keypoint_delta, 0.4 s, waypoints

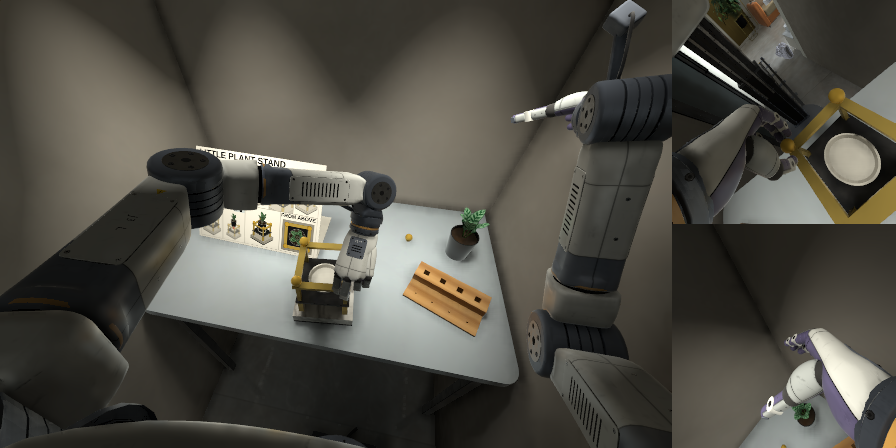R 386 247 486, -20 57 80, 97 0 24, 96, tips 15 -12 123, 21 106 124, 4 106 125, -13 107 122, -28 104 102. L 24 558 319, 0 100 1, 33 0 95, 31, tips 16 -24 124, 24 -70 126, 6 -70 126, -10 -41 62, -21 -37 61. Base. Camera 1568, 0 75 66, 100 0 0

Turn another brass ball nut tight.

R501500500499500500499500500t500500500i500500500r500500500 L500500499498501496503501504t499499500i500500500m500500500r500500502l501499499 B500500500
